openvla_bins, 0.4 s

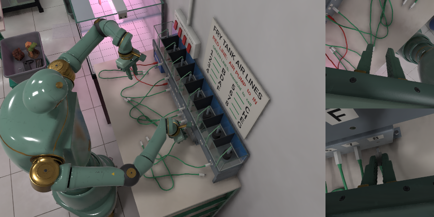R 115 141 1442, 48 28 83, 34 81 -47, 11. L -143 -161 1307, 12 62 77, -65 64 -41, 26. Base. Camera 1351, 2 -53 -85

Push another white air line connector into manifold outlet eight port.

138 127 129 128 128 128 0 128 128 128 128 128 128 61 128 128 128
